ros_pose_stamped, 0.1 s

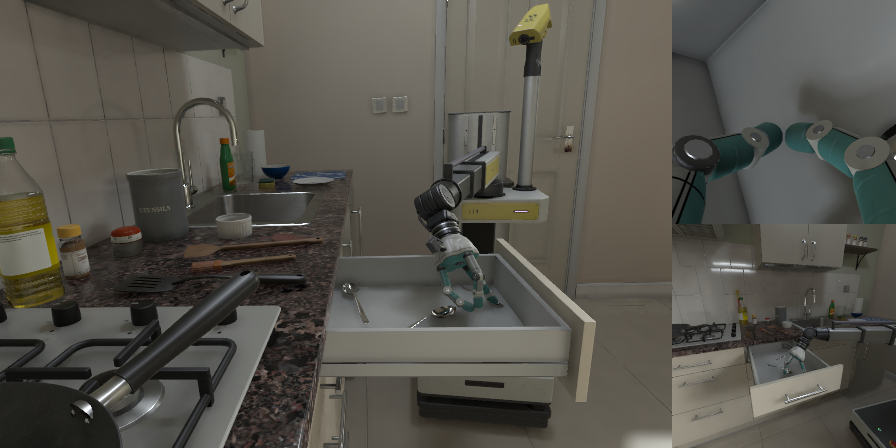R 890 -135 816, 63 31 -71, -58 -41 -70, 73, tips 0 -10 147, 8 5 146, -98 57 126. Camera 1710 -253 1198, -95 -19 -25, -18 98 -4
pose: {position: {x: 0.8904, y: -0.1354, z: 0.8164}, orientation: {x: -0.812, y: 0.444, z: -0.220, w: 0.310}}
gripper: {position: 0.0726}
thumb: {thumb_x: 0.0000, thumb_y: -0.0101, thumb_z: 0.1465}
index: {index_x: 0.0083, index_y: 0.0050, index_z: 0.1464}
middle: {middle_x: -0.0977, middle_y: 0.0570, middle_z: 0.1262}

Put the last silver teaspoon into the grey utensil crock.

pose: {position: {x: 0.8957, y: -0.1288, z: 0.8174}, orientation: {x: -0.843, y: 0.381, z: -0.200, w: 0.324}}
gripper: {position: 0.0743}
thumb: {thumb_x: 0.0000, thumb_y: -0.0103, thumb_z: 0.1468}
index: {index_x: 0.0080, index_y: 0.0047, index_z: 0.1467}
middle: {middle_x: -0.0967, middle_y: 0.0633, middle_z: 0.1239}
